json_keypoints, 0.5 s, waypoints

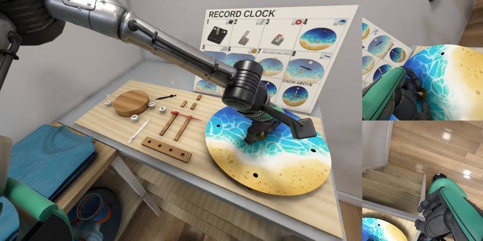R 338 -346 116, 40 82 -40, -17 -37 -92, 14, tips 15 32 125, 21 62 126, 4 62 126, -12 61 122, -28 64 109. L 491 -44 32, -1 0 -100, -77 63 1, 21, tips 17 -22 107, 17 -71 108, 6 -44 74, -10 -40 66, -21 -39 60. Base. Head 23 32. Camera 191 35 369, 62 33 -71, 38 -92 -10
{"right": {"points": [289.4, -444.9, 164.4, 340.6, -339.9, 132.1, 334.9, -352.5, 100.5], "thumb": [14.7, 32.1, 124.7], "index": [21.0, 61.6, 125.6], "middle": [3.7, 61.6, 125.7], "ring": [-12.3, 61.5, 121.7], "little": [-27.8, 63.8, 108.7]}, "left": {"points": [491.3, -44.7, 151.9, 474.9, -31.4, 32.0, 506.4, -57.2, 31.7], "thumb": [16.5, -21.6, 106.9], "index": [16.7, -71.1, 107.9], "middle": [6.5, -43.8, 74.1], "ring": [-9.6, -40.2, 65.9], "little": [-21.4, -39.1, 59.7]}, "base": [0.0, 0.0, 0.000], "head": [0.399, 0.559]}

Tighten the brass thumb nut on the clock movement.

{"right": {"points": [289.8, -444.9, 164.8, 341.1, -339.9, 132.5, 335.3, -352.5, 100.9], "thumb": [14.7, 32.3, 124.7], "index": [21.1, 62.3, 125.5], "ring": [-12.3, 61.4, 121.7], "little": [-27.7, 64.2, 108.8]}, "left": {"points": [493.3, -41.7, 152.7, 474.0, -49.4, 32.8, 512.0, -35.9, 32.6], "thumb": [16.7, -21.6, 106.9], "middle": [6.5, -43.8, 74.2], "ring": [-9.6, -40.2, 65.6], "little": [-21.3, -39.1, 59.8]}, "base": [0.2, 0.1, 0.000]}
